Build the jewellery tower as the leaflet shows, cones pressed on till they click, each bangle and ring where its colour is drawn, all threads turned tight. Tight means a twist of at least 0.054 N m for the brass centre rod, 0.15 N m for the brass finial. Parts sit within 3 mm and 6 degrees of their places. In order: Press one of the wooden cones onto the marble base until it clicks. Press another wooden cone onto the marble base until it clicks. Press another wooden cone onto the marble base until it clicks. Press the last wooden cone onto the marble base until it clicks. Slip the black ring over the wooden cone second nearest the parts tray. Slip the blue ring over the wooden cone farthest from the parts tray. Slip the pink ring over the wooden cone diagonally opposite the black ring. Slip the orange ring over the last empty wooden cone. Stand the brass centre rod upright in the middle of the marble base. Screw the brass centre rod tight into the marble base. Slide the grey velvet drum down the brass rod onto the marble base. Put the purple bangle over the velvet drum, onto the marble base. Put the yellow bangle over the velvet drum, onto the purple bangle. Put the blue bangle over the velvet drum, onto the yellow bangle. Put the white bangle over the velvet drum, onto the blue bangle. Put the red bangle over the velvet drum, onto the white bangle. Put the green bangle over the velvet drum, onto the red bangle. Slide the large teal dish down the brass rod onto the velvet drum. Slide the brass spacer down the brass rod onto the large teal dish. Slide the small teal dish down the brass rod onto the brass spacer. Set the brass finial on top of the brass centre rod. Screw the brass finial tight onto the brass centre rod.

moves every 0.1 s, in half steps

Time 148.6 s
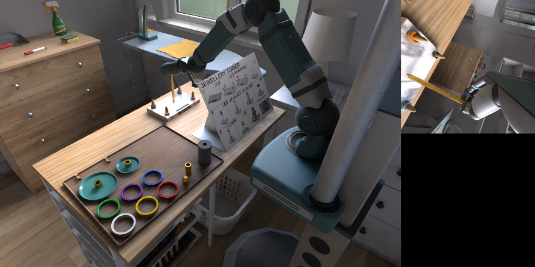C538 R467627534493544589400501492006t515537624i524558625m506558624e545541444

R501504502
R503504501
hold
hold
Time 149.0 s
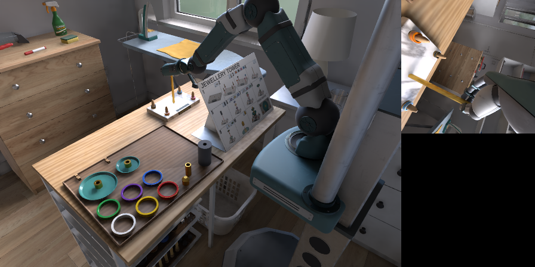C538 R467628534493544589400501492006t515537624i524558625m506558624e545541445

hold
R500500500t500514495i499493497m500494497
Rt500505498i500498499m500498499
Rt500499500i500501500m500501500
Rt500497500i500503500m500503500
Rt500495500i500505500m500505500
Rt500492500i500508500m500508500
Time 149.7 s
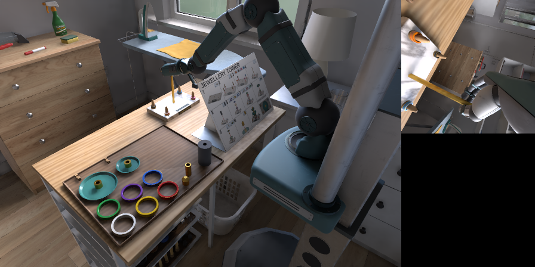C538 R467628534493544589400501492015t514532624i524562625m506562624e545541445

Ri500505501m500506501
hold
R500500500499500498500
R500498500495500496500
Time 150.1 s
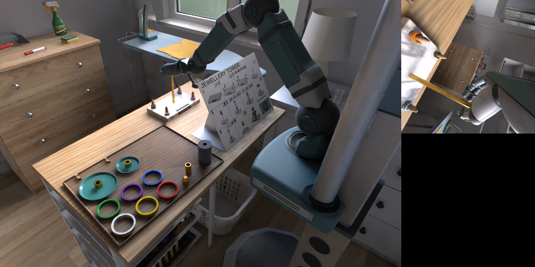C538 R467628534494545589400501492024t515527624i524566626m506567625e545541445

R499494503489500490500
R499488503483500485500
R498484504479500478500
R497478502473500472500
